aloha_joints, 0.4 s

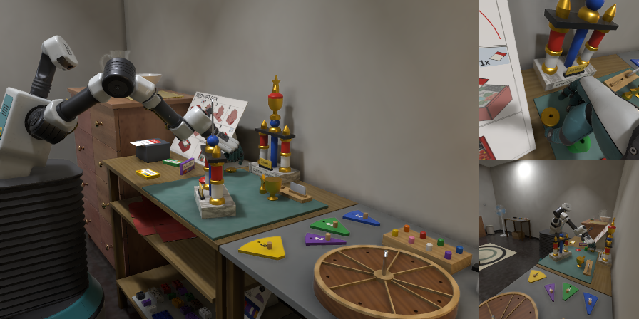R joints -14 135 101 62 -24 123, 681 -439 772, 27 24 -93, 66 -75 0, 39, tips 15 10 124, 15 84 125, 6 44 74, -10 40 66, -21 39 60. Torso joints 77. Base. Camera -230 -1712 1210, 58 77 -27, 80 -60 0
[-0.245, 2.355, 1.760, 1.075, -0.415, 2.154, 0.41, 0.015, 0.010, 0.124, 0.015, 0.084, 0.125, 0.006, 0.044, 0.074, -0.010, 0.040, 0.066, -0.021, 0.039, 0.060, 0.077, 0.000, 0.000, 0.000]

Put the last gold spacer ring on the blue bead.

[-0.264, 2.348, 1.749, 1.008, -0.383, 2.205, 0.41, 0.015, 0.010, 0.124, 0.015, 0.084, 0.125, 0.006, 0.044, 0.074, -0.010, 0.040, 0.066, -0.021, 0.039, 0.060, 0.077, 0.000, 0.000, -0.001]
